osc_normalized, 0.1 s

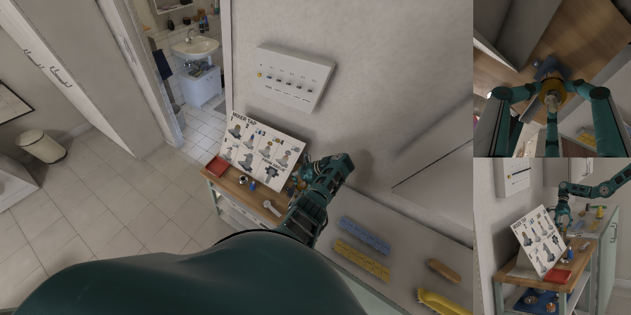R 571 -119 984, 0 0 -100, -12 -99 0, 41, tips 0 -27 151, 26 15 152, -25 14 152. Base. Camera 98 29 1712, 55 23 -80, 39 -92 0

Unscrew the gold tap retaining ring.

[0.000, 0.000, 0.000, 0.000, 0.000, -0.007, 0.63, 0.000, -0.085, 0.038, 0.103, 0.059, 0.066, -0.097, 0.056, 0.063, 0.000, 0.000, 0.000]
